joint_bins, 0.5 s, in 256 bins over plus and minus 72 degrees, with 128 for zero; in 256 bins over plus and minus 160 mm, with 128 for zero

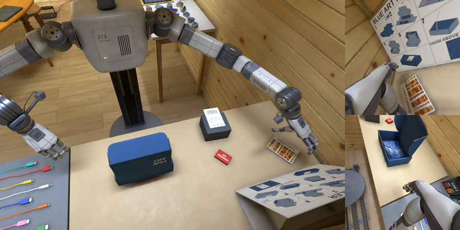R joints 48 73 -44 117 89 -84 2, 420 -314 958, -35 -13 -93, 72 60 -35, 96, tips 15 -12 123, 21 106 124, 4 106 125, -13 107 122, -28 103 103. L joints 56 55 -41 46 53 -52 16, 656 648 885, 4 2 -100, -87 -49 -4, 96, tips 15 35 108, 21 -128 108, 4 -128 110, -13 -129 106, -30 -123 86. Torso joints 686. Base. Camera 919 12 1646, -58 18 -80, 28 96 2

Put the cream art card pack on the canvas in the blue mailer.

128 128 128 128 128 128 128 255 128 128 128 128 128 128 128 128 128 128 128 128 128 128 128 126 126 128 126 128 131 127 255 128 128 128 128 128 128 128 128 128 128 128 128 128 128 128 128 128 128 128
